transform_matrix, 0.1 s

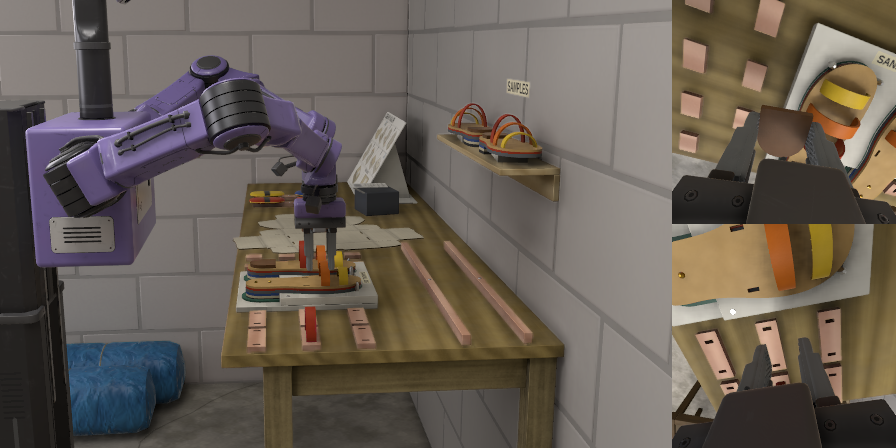R 464 -60 104, 0 0 -100, 100 -1 0, 30. L 476 231 117, 1 0 -100, 13 -99 0, 49. Base. Camera 358 -1601 520, 9 97 -21, 100 -9 0
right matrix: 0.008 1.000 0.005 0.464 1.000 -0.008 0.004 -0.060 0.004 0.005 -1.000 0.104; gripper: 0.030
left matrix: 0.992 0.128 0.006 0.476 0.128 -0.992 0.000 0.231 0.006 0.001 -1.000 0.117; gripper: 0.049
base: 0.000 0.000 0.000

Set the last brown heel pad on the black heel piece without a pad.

right matrix: 0.008 1.000 0.000 0.450 1.000 -0.008 0.001 -0.126 0.001 0.000 -1.000 0.097
left matrix: 0.997 0.076 -0.002 0.438 0.076 -0.997 0.001 0.165 -0.002 -0.001 -1.000 0.121; gripper: 0.036
